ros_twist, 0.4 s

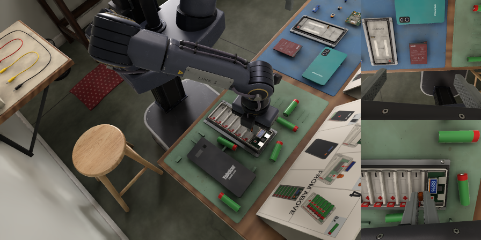R 547 -69 56, -1 0 -100, 98 21 -1, 7. L 411 279 235, 0 0 -100, 0 -100 0, 110. Base. Camera 780 -364 742, -51 20 -84, 63 75 -20

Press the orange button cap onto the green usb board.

right_twist: {linear: {x: 0.043, y: -0.023, z: -0.011}, angular: {x: -0.02, y: 0.01, z: -0.14}}
right_gripper: {position: 0.000}
left_twist: {linear: {x: 0.000, y: -0.001, z: 0.000}, angular: {x: 0.00, y: 0.00, z: 0.00}}
left_gripper: {position: 0.110}
cmd_vel: {linear: {x: 0.000, y: 0.000}, angular: {z: 0.000}}
